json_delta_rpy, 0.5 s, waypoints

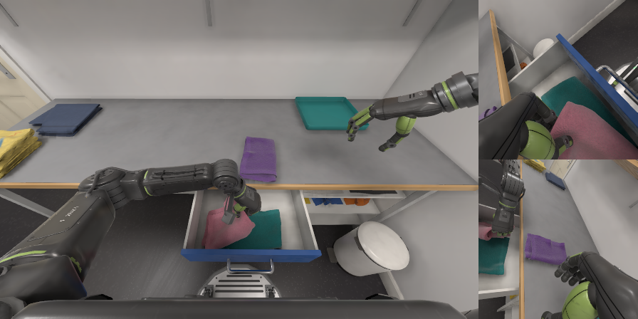R 411 -338 1071, 0 1 -100, 58 82 1, 57, tips 15 11 124, 21 83 125, 4 83 125, -12 83 122, -27 85 109. L 329 -14 802, 0 27 -96, 0 96 27, 1, tips 22 -32 124, 21 -50 126, 4 -45 125, -13 -47 122, -27 -49 109. Base. Head 0 49. Camera 100 -2 1353, 66 0 -75, 0 -100 0

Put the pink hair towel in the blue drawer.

{"right": {"position": {"x": 0.1, "y": -0.4, "z": -0.2}, "rotation": {"roll": -0.1, "pitch": 0.0, "yaw": 0.0}, "thumb": {"thumb_x": 0.2, "thumb_y": -0.4, "thumb_z": 0.0}, "index": {"index_x": 0.0, "index_y": 0.2, "index_z": 0.0}, "middle": {"middle_x": 0.0, "middle_y": -0.1, "middle_z": 0.0}, "ring": {"ring_x": 0.0, "ring_y": 0.2, "ring_z": 0.0}, "little": {"little_x": -0.1, "little_y": 0.1, "little_z": 0.0}}, "left": {"position": {"x": -0.6, "y": -95.7, "z": -53.0}, "rotation": {"roll": 1.7, "pitch": 0.3, "yaw": 0.4}, "grip": 0.00, "thumb": {"thumb_x": -0.5, "thumb_y": -42.6, "thumb_z": -23.0}, "index": {"index_x": -3.9, "index_y": 27.2, "index_z": -14.5}, "middle": {"middle_x": 1.1, "middle_y": 11.0, "middle_z": -6.9}, "ring": {"ring_x": 0.3, "ring_y": 0.0, "ring_z": 0.4}, "little": {"little_x": 0.1, "little_y": 0.0, "little_z": 0.0}}, "base": {"forward": 0.0, "left": 0.1, "turn_left": 0.0}, "head": {"pan": 0.1, "tilt": 0.0}}
